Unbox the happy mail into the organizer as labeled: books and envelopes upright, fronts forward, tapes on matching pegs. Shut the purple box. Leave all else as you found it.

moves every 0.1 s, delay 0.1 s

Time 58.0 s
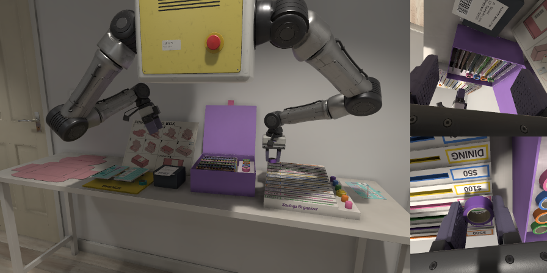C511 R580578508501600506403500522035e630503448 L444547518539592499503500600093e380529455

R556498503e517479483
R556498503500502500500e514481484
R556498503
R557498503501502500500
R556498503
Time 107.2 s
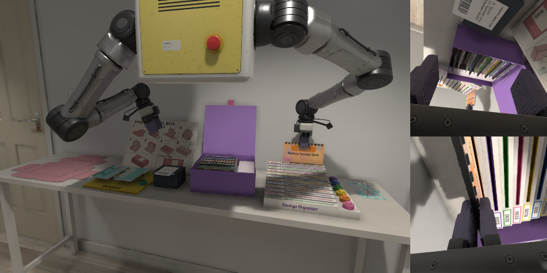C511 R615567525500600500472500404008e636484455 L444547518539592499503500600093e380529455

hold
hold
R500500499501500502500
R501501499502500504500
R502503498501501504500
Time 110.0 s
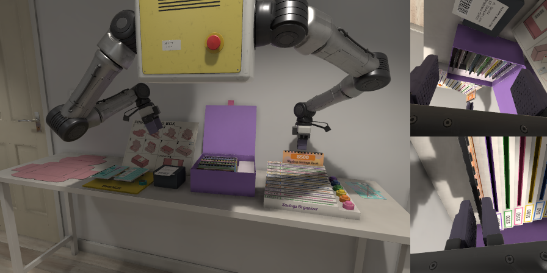C511 R610566526500600501472501404012e635485456 L444547518539592499503500600093e380529455

R450498513499498500500e486505526
R445506515
R446506515500498500500
R446507514
R445507514500498500500
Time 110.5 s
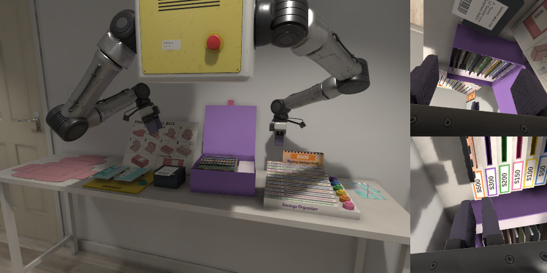C511 R582567533500600500474500403012e625491471 L444547518539592499503500600093e380529455

R445506515e471512530
R446506515500499501500e469510530
R447506515500498500500
R446506515500498500500
R445506514
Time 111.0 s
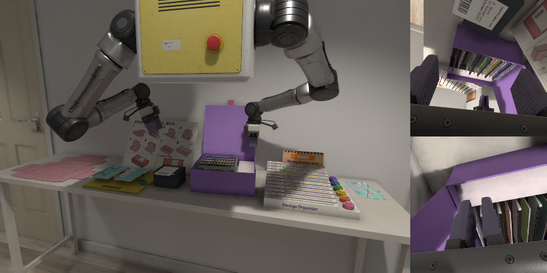C511 R552571541500600500478500403012e607497487 L444547518539592499503500600093e380529455

R446506514500498500500
R447506515
R447508515500498500500e453507521
R452512512e455507516
R462516510501499500500e460509510
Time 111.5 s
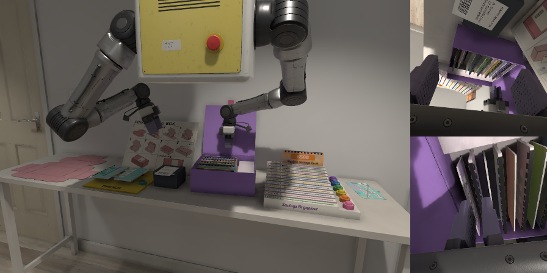C511 R524575549500600499480499402012e582502498 L444547518539592499503500600093e380529455

R478518506
R492516502
R500511500
R501506500
hold
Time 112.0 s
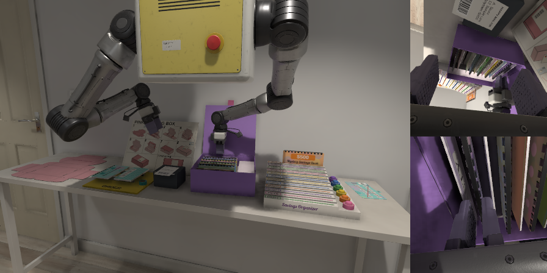C511 R518582550500600500481500402012e574506499 L444547518539592499503500600093e380529455

R500500500
hold
hold
R500507500
R500514500
R500519499
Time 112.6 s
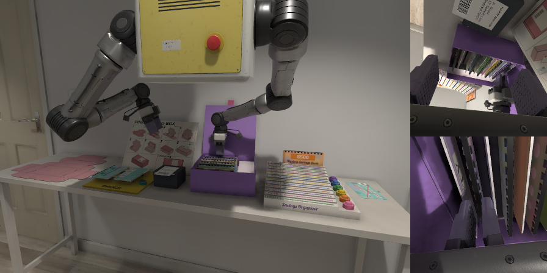C511 R518585551500600500481500402012e573507498 L444547518539592499503500600093e380529455

R500519499
R500513500
R499506500
hold
hold
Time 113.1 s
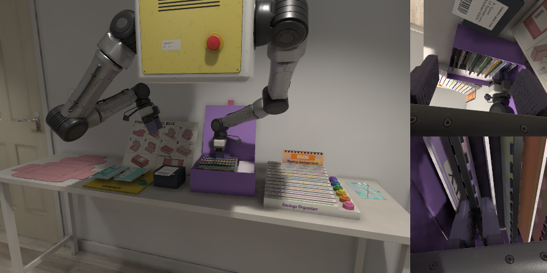C511 R518591550500600500481500402012e570510497 L444547518539592499503500600093e380529455

hold
R501500500500500500488
hold
hold
hold
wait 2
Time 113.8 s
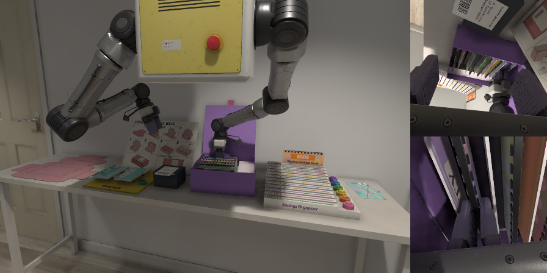C511 R518591550500600500481500402008e570510497 L444547518539592499503500600093e380529455

R500495500
R500488500
R500476501
R499463501e517482507
R503454499e523477508
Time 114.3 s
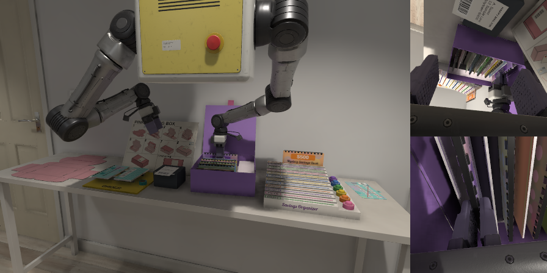C511 R518581550500600501481501402008e575506499 L444547518539592499503500600093e380529455

R509450495e528476505
R520457488e536479498
R535472480499501501500e545486488
R546486473499502501500e551491478
R550494470
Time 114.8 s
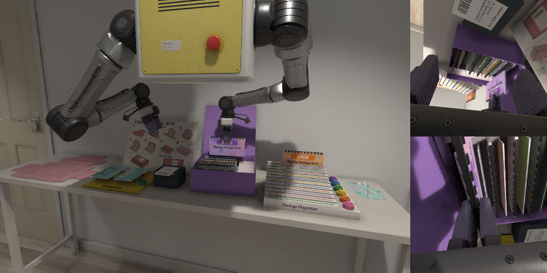C511 R532562542500600500479500402008e596496495 L444547518539592499503500600093e380529455

R550497471500501500500
R551498472499502500500
R552497475499502499500
R552496478500502499500
R553496481500502500500e536485466
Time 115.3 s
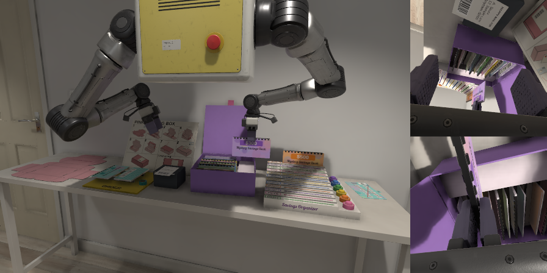C511 R560560528500600500476500403008e620492477 L444547518539592499503500600093e380529455

R555496483e533483466
R556496486500501500500
R556496489500502500500
R556496492
R556496494500502500500
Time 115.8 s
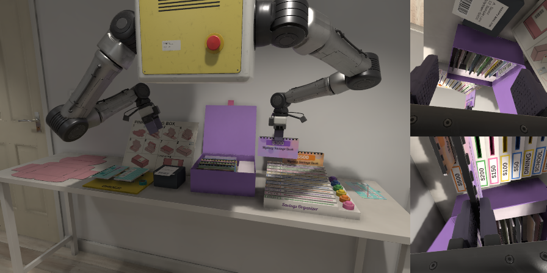C511 R590558521500600500474500403008e635484459 L444547518539592499503500600093e380529455

R555500494
R552508494500502499500
R540516496
R521522498e499504499
R507521499e497505503
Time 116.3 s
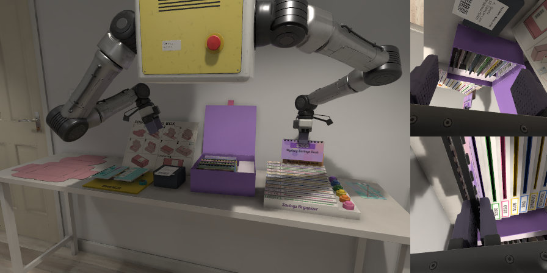C511 R613564519500600500471500404008e639482450 L444547518539592499503500600093e380529455

R501514500
R500507500
hold
hold
hold
R500500499501500503500
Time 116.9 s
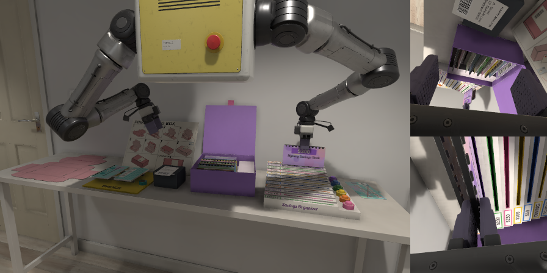C511 R613568519500600500471500404008e638483451 L444547518539592499503500600093e380529455

R500501498501500505500
R501504498
R502506499
R502505500500500499500
R501505500500500498500
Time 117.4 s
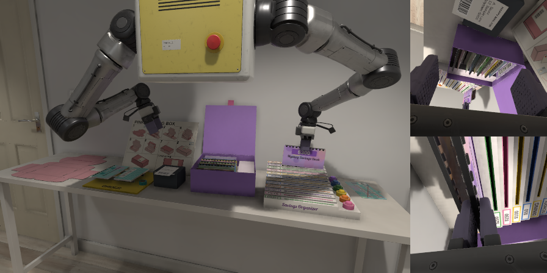C511 R613570518496600501471500404008e638484449 L444547518539592499503500600093e380529455

R498510501500500498500
R496516501499500497500
R497517500
R499513500
R500507500
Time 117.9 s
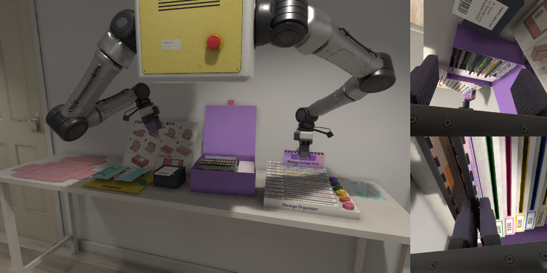C511 R613576518500600500471500404008e636488452 L444547518539592499503500600093e380529455

hold
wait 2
R500500500500500500510
R500500500500500500504
hold
hold
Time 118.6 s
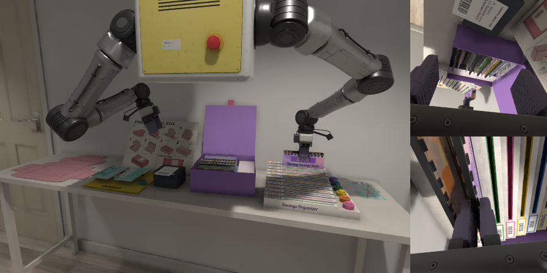C511 R613577518500600500471500404014e635488452 L444547518539592499503500600093e380529455

hold
hold
R500496500
R500488500
R494478501
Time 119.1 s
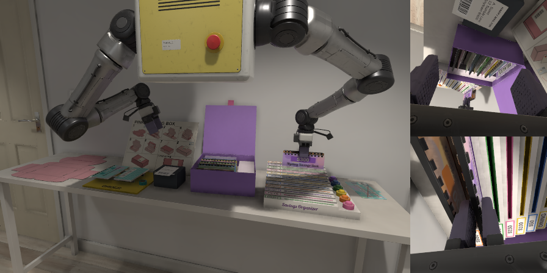C511 R613575518500600500471500404012e636487452 L444547518539592499503500600093e380529455

R483470502
R468475504500499500500e500492508
R455490506e493501518
R446502507500498500500e486511525
R443506507e482515528
